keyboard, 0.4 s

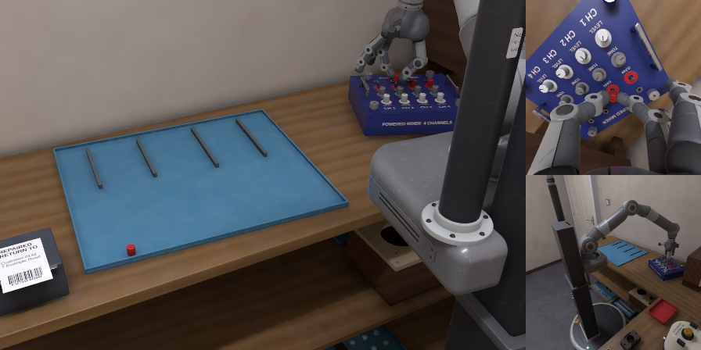R 353 638 1470, -3 100 3, -81 -4 59, 10, tips 0 -18 176, 30 95 176, 0 16 178, -30 95 176. Base. Camera 1549, 0 55 84, 100 0 0

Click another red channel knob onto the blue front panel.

> f9 x10
